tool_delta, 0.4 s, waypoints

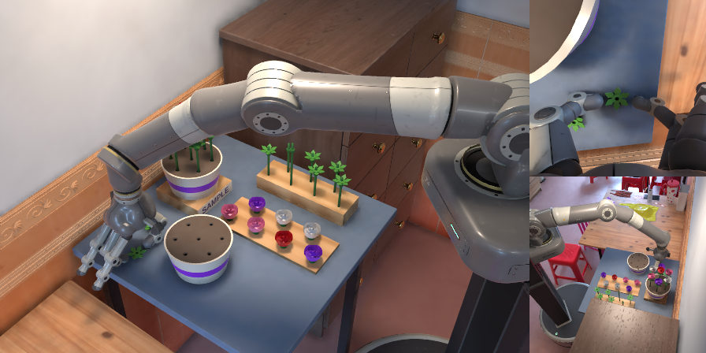R -302 1038 938, -4 100 -4, -69 -5 -72, 45, tips 0 -35 157, 30 125 157, 0 33 160, -30 125 157. Base. Camera 1827, 0 65 76, 100 0 0

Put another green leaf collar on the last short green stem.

R500500500500500500472t500515500i500500500m500484500r500500500 B500500500
